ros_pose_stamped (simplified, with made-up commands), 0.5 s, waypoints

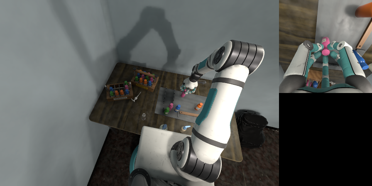R 599 -85 107, 0 0 -100, -69 73 0, 28, tips 0 -22 146, 21 -7 146, 13 18 146, -13 18 146, -21 -7 147. Base. Camera 10 200 923, 51 10 -86, 20 -98 0
pose: {position: {x: 0.5993, y: -0.0853, z: 0.1069}, orientation: {x: 0.370, y: -0.929, z: 0.000, w: 0.001}}
gripper: {position: 0.0281}
thumb: {thumb_x: 0.0000, thumb_y: -0.0221, thumb_z: 0.1461}
index: {index_x: 0.0208, index_y: -0.0068, index_z: 0.1459}
middle: {middle_x: 0.0133, middle_y: 0.0177, middle_z: 0.1464}
ring: {ring_x: -0.0129, ring_y: 0.0177, ring_z: 0.1462}
little: {little_x: -0.0209, little_y: -0.0069, little_z: 0.1466}
base: {forward: 0.0000, left: 0.0000, turn_left: 0.000}

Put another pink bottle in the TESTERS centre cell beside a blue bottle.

pose: {position: {x: 0.5994, y: -0.0853, z: 0.1071}, orientation: {x: 0.370, y: -0.929, z: 0.000, w: 0.001}}
gripper: {position: 0.0161}
thumb: {thumb_x: 0.0000, thumb_y: -0.0157, thumb_z: 0.1471}
index: {index_x: 0.0157, index_y: -0.0052, index_z: 0.1471}
middle: {middle_x: 0.0103, middle_y: 0.0137, middle_z: 0.1464}
ring: {ring_x: -0.0089, ring_y: 0.0125, ring_z: 0.1463}
little: {little_x: -0.0149, little_y: -0.0045, little_z: 0.1467}
base: {forward: -0.0002, left: -0.0005, turn_left: 0.000}
